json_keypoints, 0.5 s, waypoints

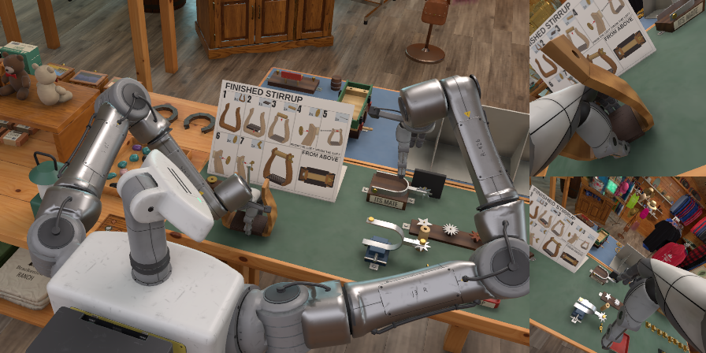R 575 -353 401, 0 0 -100, 100 0 0, 104, tips 9 -10 133, 25 112 135, 7 113 135, -11 113 131. L 618 15 31, 3 -2 -100, -100 -8 -3, 63, tips 12 -12 134, 25 -91 136, 6 -92 135, -11 -92 131. Base. Camera -523 -393 1183, 74 25 -63, 34 -94 3
{"right": {"points": [574.7, -353.7, 521.2, 512.7, -353.2, 401.3, 636.4, -353.6, 401.1], "thumb": [8.8, -10.0, 133.1], "index": [24.9, 112.3, 134.9], "middle": [6.5, 112.7, 135.3], "ring": [-11.4, 113.1, 131.3]}, "left": {"points": [614.8, 17.9, 150.6, 576.7, 12.0, 29.5, 659.8, 18.8, 31.8], "thumb": [12.2, -11.6, 134.0], "index": [25.1, -90.7, 135.6], "middle": [6.4, -91.7, 135.2], "ring": [-11.5, -92.4, 131.4]}, "base": [0.0, 0.0, 0.000]}

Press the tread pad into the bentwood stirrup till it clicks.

{"right": {"points": [574.6, -353.3, 521.2, 512.5, -353.0, 401.3, 636.2, -353.4, 401.1], "thumb": [8.8, -9.9, 133.1]}, "left": {"points": [613.9, 86.1, 139.7, 581.9, 83.4, 19.1, 650.1, 84.5, 20.3], "thumb": [13.7, -42.8, 128.0], "index": [23.3, -73.6, 133.5], "middle": [6.5, -83.2, 133.8], "ring": [-11.5, -87.6, 131.2]}, "base": [0.0, 0.1, 0.000]}
